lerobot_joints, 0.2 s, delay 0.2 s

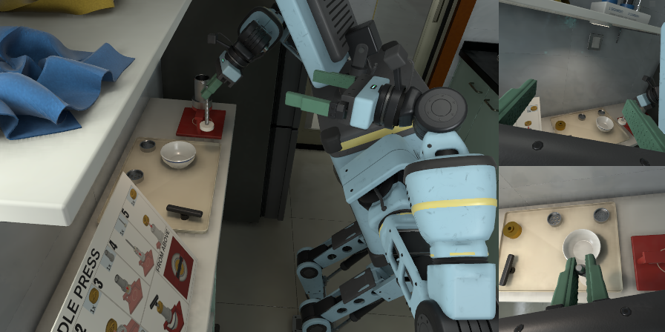R joints 144 48 -89 127 -100 83 71, 495 -163 241, 61 11 -78, 17 -99 0, 11. L joints 67 92 46 141 -72 67 43, 274 264 490, 89 -45 -7, -46 -89 -5, 110. Torso joints 383. Base. Camera 374 886 789, -2 -79 -61, -100 -3 7
{"right_j1.pos": 144.2, "right_j2.pos": 48.1, "right_j3.pos": -88.7, "right_j4.pos": 126.7, "right_j5.pos": -100.3, "right_j6.pos": 82.6, "right_j7.pos": 70.9, "right_grip.pos": 10, "left_j1.pos": 66.7, "left_j2.pos": 92.3, "left_j3.pos": 46.4, "left_j4.pos": 140.8, "left_j5.pos": -72.4, "left_j6.pos": 67.0, "left_j7.pos": 43.5, "left_grip.pos": 100, "t1.pos": 383.5, "forward.pos": 0.0, "left.pos": 0.0, "turn_left.pos": 0.0}

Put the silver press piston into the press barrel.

{"right_j1.pos": 150.1, "right_j2.pos": 57.5, "right_j3.pos": -87.6, "right_j4.pos": 121.8, "right_j5.pos": -94.8, "right_j6.pos": 88.2, "right_j7.pos": 63.2, "right_grip.pos": 0, "left_j1.pos": 66.6, "left_j2.pos": 92.2, "left_j3.pos": 46.4, "left_j4.pos": 140.8, "left_j5.pos": -72.4, "left_j6.pos": 67.1, "left_j7.pos": 43.5, "left_grip.pos": 100, "t1.pos": 384.0, "forward.pos": 0.0, "left.pos": -0.2, "turn_left.pos": 0.0}
